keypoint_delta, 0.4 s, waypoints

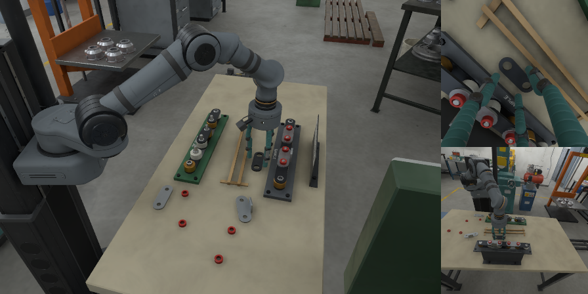R 131 702 837, 0 100 0, -97 0 24, 61. Base. Camera 1581, 0 62 78, 100 1 0

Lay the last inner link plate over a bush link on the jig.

R501514499497501502497500502 B500500500
